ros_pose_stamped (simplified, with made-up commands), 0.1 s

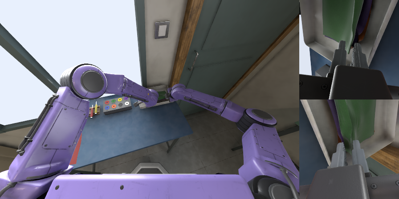R 628 -142 47, 52 14 -84, 81 22 54, 15. L 585 22 47, 52 14 -84, -81 -22 -54, 15. Base. Head 0 52. Camera 126 0 653, 62 0 -79, 0 -100 0
right_pose: {position: {x: 0.6283, y: -0.1422, z: 0.0471}, orientation: {x: 0.585, y: 0.761, z: 0.224, w: 0.171}}
right_gripper: {position: 0.0149}
left_pose: {position: {x: 0.5846, y: 0.0221, z: 0.0467}, orientation: {x: -0.760, y: 0.585, z: -0.173, w: 0.224}}
left_gripper: {position: 0.0148}
base: {forward: 0.0000, left: 0.0000, turn_left: 0.000}
head: {pan: 0.000, tilt: 0.908}

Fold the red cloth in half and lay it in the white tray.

right_pose: {position: {x: 0.6208, y: -0.1443, z: 0.0581}, orientation: {x: 0.588, y: 0.765, z: 0.210, w: 0.160}}
right_gripper: {position: 0.0179}
left_pose: {position: {x: 0.5772, y: 0.0191, z: 0.0568}, orientation: {x: -0.765, y: 0.589, z: -0.158, w: 0.208}}
left_gripper: {position: 0.0178}
head: {pan: -0.003, tilt: 0.910}
